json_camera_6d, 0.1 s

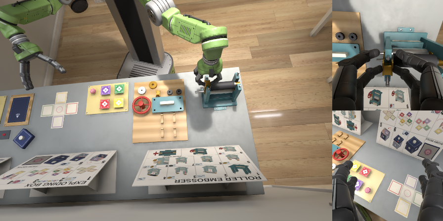R -503 -134 807, 43 85 31, -87 48 -11, 126, tips 18 -74 147, 18 74 147, -18 74 147, -18 -74 147. L 178 -135 837, 11 34 93, 99 -8 -9, 29, tips 19 23 146, 18 -23 147, -18 -16 145, -18 17 146. Base. Camera 918, -12 -33 -94
{"right": {"position": [-0.503, -0.134, 0.807], "rotation": [0.244, 0.217, -0.945, -0.871, 0.478, -0.115], "gripper": 0.126, "thumb": [0.018, -0.074, 0.147], "index": [0.018, 0.074, 0.147], "middle": [-0.018, 0.074, 0.147], "ring": [-0.018, -0.074, 0.147]}, "left": {"position": [0.178, -0.135, 0.837], "rotation": [-0.046, -0.935, 0.351, 0.993, -0.082, -0.089], "gripper": 0.029, "thumb": [0.019, 0.023, 0.146], "index": [0.018, -0.023, 0.147], "middle": [-0.018, -0.016, 0.145], "ring": [-0.018, 0.017, 0.146]}, "base": [0.000, 0.000, 0.000]}

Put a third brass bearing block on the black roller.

{"right": {"position": [-0.503, -0.134, 0.807], "rotation": [0.244, 0.216, -0.945, -0.871, 0.478, -0.116], "gripper": 0.126, "thumb": [0.018, -0.074, 0.147], "index": [0.018, 0.074, 0.147], "middle": [-0.018, 0.074, 0.147], "ring": [-0.018, -0.074, 0.147]}, "left": {"position": [0.177, -0.133, 0.841], "rotation": [-0.046, -0.935, 0.351, 0.997, -0.066, -0.044], "gripper": 0.030, "thumb": [0.019, 0.023, 0.146], "index": [0.018, -0.023, 0.147], "middle": [-0.018, 0.001, 0.139], "ring": [-0.018, -0.001, 0.138]}, "base": [0.000, 0.000, 0.000]}
